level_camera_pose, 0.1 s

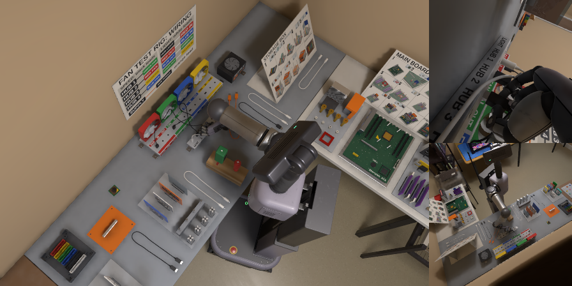R 11 1603 711, -72 49 50, -61 -9 -79, 3, tips 14 32 90, 14 56 92, 5 38 52, -9 37 47. Base. Camera 2443, 4 93 36, 100 -5 0
R503901428428549550439491421003t500500500i500500500m500500500r500500500 B500500500

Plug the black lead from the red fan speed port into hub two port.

R503903428432549554433488427000t507527474i510465470
